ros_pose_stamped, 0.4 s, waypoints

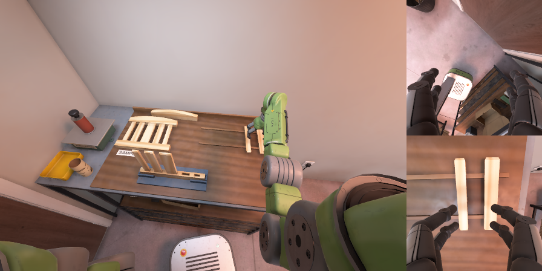R 575 -385 98, 11 -3 -99, -26 -97 0, 62, tips 19 -39 146, 18 39 146, -18 39 146, -18 -39 146. L 26 645 160, 0 0 -100, 92 39 -1, 126, tips 18 74 147, 18 -74 147, -18 -74 147, -18 74 147. Base. Camera 107 -10 744, 62 -10 -78, -15 -99 0
right_pose: {position: {x: 0.5750, y: -0.3855, z: 0.0982}, orientation: {x: 0.990, y: -0.131, z: 0.056, w: 0.006}}
right_gripper: {position: 0.0617}
right_thumb: {thumb_x: 0.0189, thumb_y: -0.0388, thumb_z: 0.1465}
right_index: {index_x: 0.0184, index_y: 0.0388, index_z: 0.1464}
right_middle: {middle_x: -0.0184, middle_y: 0.0385, middle_z: 0.1463}
right_ring: {ring_x: -0.0184, ring_y: -0.0387, ring_z: 0.1464}
left_pose: {position: {x: 0.0263, y: 0.6453, z: 0.1604}, orientation: {x: -0.554, y: -0.833, z: 0.003, w: 0.000}}
left_gripper: {position: 0.1261}
left_thumb: {thumb_x: 0.0184, thumb_y: 0.0740, thumb_z: 0.1466}
left_index: {index_x: 0.0184, index_y: -0.0741, index_z: 0.1465}
left_middle: {middle_x: -0.0184, middle_y: -0.0741, middle_z: 0.1465}
left_ring: {ring_x: -0.0184, ring_y: 0.0741, ring_z: 0.1465}
base: {forward: 0.0000, left: 0.0000, turn_left: 0.000}

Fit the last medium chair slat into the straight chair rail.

right_pose: {position: {x: 0.5666, y: -0.4315, z: 0.0737}, orientation: {x: 0.991, y: -0.132, z: 0.000, w: 0.001}}
right_gripper: {position: 0.0621}
right_thumb: {thumb_x: 0.0189, thumb_y: -0.0391, thumb_z: 0.1465}
right_index: {index_x: 0.0184, index_y: 0.0391, index_z: 0.1464}
right_middle: {middle_x: -0.0184, middle_y: 0.0388, middle_z: 0.1463}
right_ring: {ring_x: -0.0184, ring_y: -0.0390, ring_z: 0.1464}
left_pose: {position: {x: 0.0263, y: 0.6448, z: 0.1609}, orientation: {x: -0.554, y: -0.833, z: 0.003, w: 0.001}}
